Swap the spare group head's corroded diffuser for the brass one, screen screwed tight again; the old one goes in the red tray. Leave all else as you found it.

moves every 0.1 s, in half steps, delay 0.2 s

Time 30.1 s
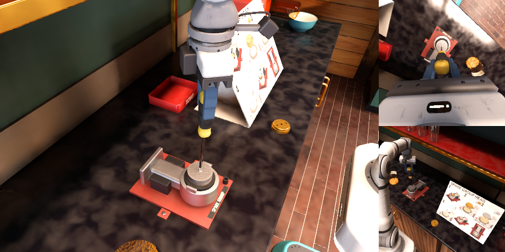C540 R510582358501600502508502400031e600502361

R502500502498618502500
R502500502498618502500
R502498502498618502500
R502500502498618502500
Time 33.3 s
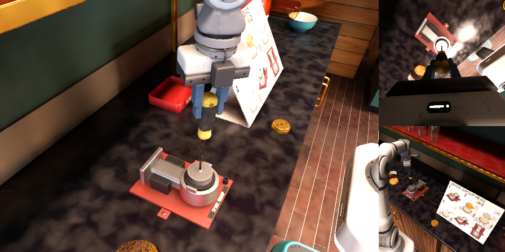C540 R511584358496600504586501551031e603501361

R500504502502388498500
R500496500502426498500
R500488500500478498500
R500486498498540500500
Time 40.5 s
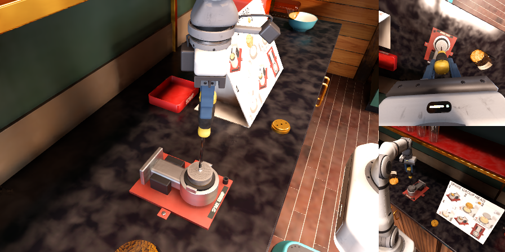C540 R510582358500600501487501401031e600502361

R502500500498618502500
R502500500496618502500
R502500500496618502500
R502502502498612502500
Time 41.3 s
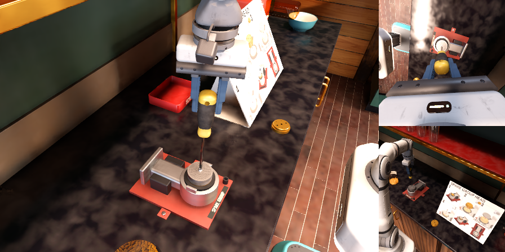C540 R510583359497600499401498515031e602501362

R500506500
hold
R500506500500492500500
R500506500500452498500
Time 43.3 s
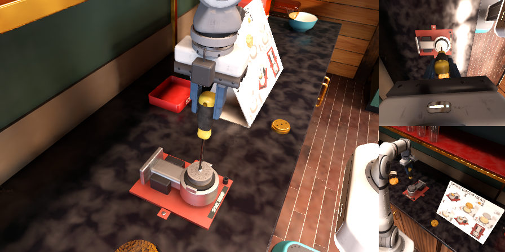C540 R510583358499600503595502469031e601502361

R502506500502380498500
R500506500502378498500
R500506502502378498500
R500506502502378498500
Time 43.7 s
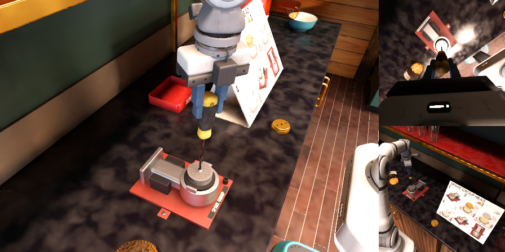C540 R511583358496600503580501560031e603501361

R500506502502388498500
R500506500502428498500
R500506500500470498500
R500506500500492500500
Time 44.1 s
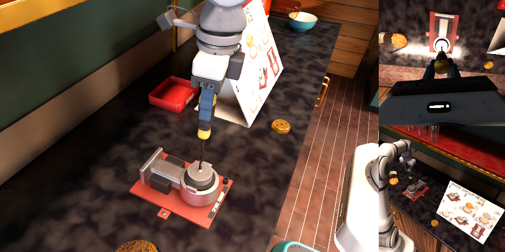C540 R511583359495600502523500597031e603501361

hold
hold
R500492500
R502478502498508500500
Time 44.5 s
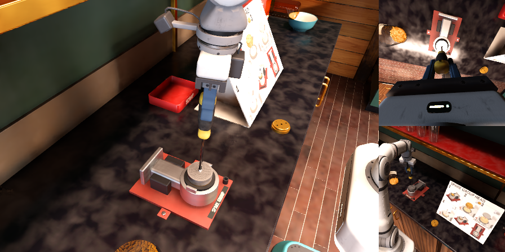C540 R511583359495600501517499599031e603501361

R507466513488544503500
R512466523478582504500
R510474523472602503500
R505484515472606499500
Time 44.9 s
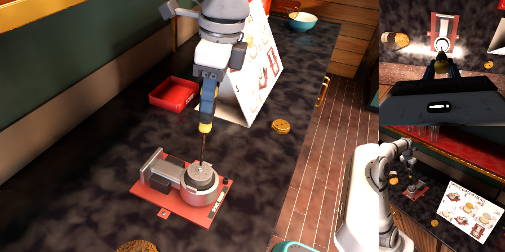C540 R512578361493600495546508589031e607500363

R502492504470606497500
R500496500468606495500
R500498498467604493500
R500500496465604491500
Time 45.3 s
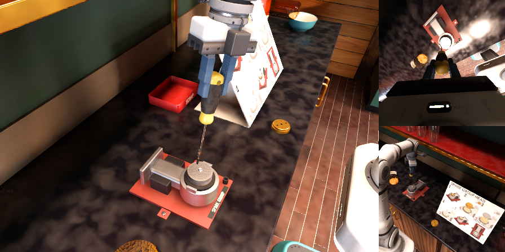C540 R512576363485597482594520529031e612499365

R501502494463604488500
R501502492461602486500
R501504492459600484500
R497506492458600482500
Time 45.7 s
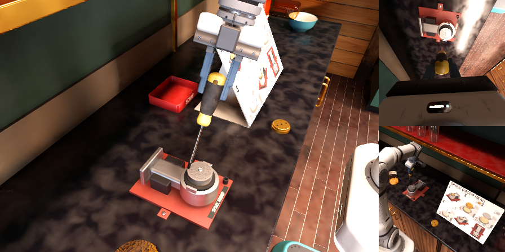C540 R513576362475593473591513461031e616498365

R489510491454598479500
R475514492452598479500
R446526497448596481500
R421538504446594481500
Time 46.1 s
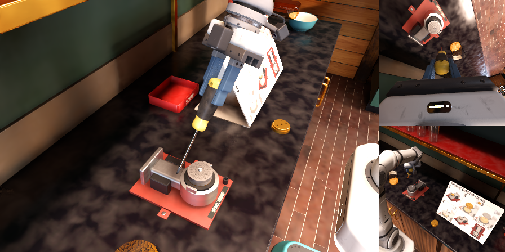C540 R511578360464587465542482411031e619498365

R407546509444592478500
R403548507444590478500
R401544503442590476500
R397542502442588474500
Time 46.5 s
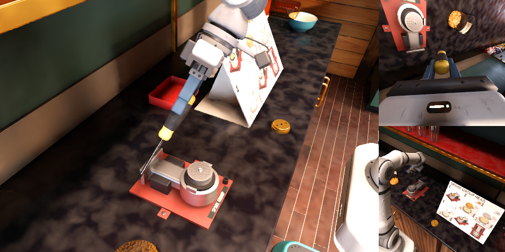C540 R492587361449578462468442425031e604501368

R386540511441580468500
R379540520437570462500
R373540526436564458500
R373540524438562456500
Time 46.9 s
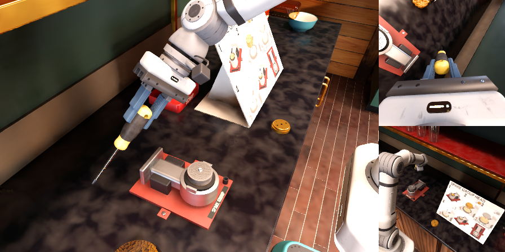C540 R473595363444574462429434477031e589506370

R373538522440562454500
R379542522442562454500
R406556521448558455500
R438566516454550457500
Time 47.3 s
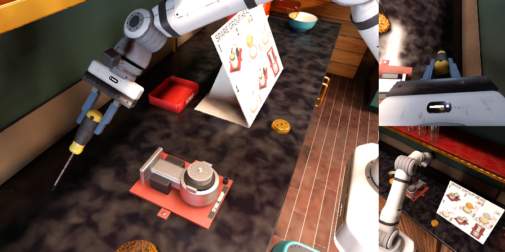C540 R447603369448572454415464539031e564524377

R469556509470532473500
R489546509485514489500
R506544519494498499500
R513554535496488502500
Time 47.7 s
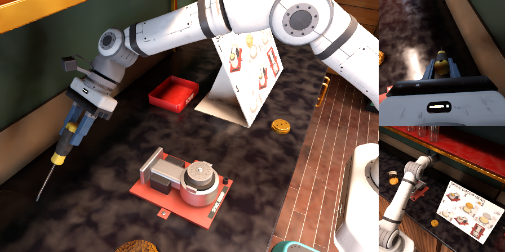C540 R435616372451571449427499568031e550543382

R510566547496480504500
R499576550496476504500
R494580546496474504500
R490578541496476504500
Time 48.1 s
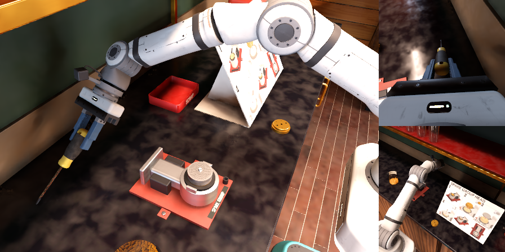C540 R436629381456567440419500559031e545556390

R491568527498484502500
R496556516500492502500
R499534506
R502520504502498500500
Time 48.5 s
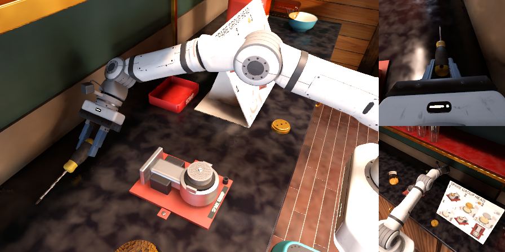C540 R435642387463564433413501549032e540573395

hold
hold
R502504500502500498516
hold
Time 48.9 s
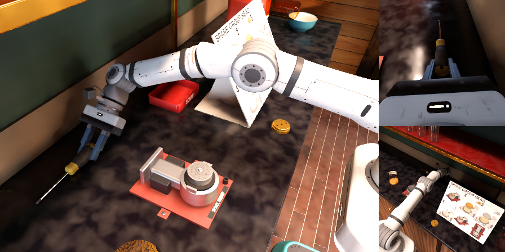C540 R435645387463563432412500548031e539578397

hold
hold
hold
hold
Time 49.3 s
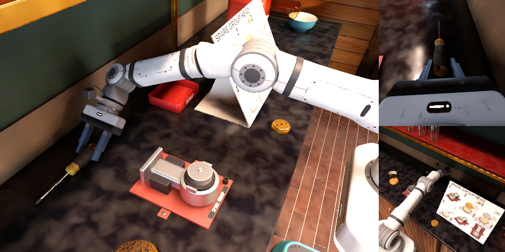C540 R435645388463564433413500549046e539578397

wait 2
R504476500
R508444499500500500500
R523412486500506500500
R543404470502512498500
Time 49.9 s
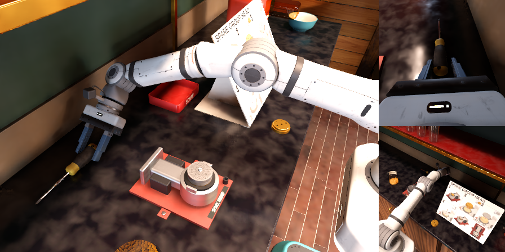C540 R435643388463564433412500548047e540574396

R563406456504514498500
R577416453504514496500
R591428455502514496500
R599440457505512494500
